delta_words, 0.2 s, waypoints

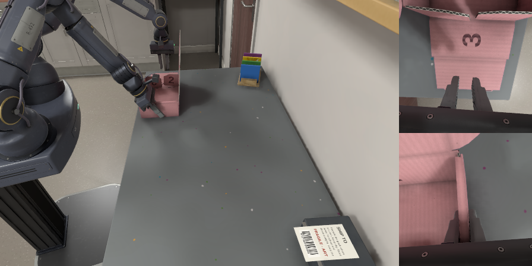R -178 610 819, 49 87 4, 6 1 -100, 10. L -193 564 1150, -2 100 0, -100 -2 -1, 20. Base. Camera 629, -2 66 75, 100 3 0

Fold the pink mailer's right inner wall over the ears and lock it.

R right 3 down 15 near 2 tipnear 1 tipright 2 close 3 L right 6 down 25 away 50 tipaway 0 B500500500
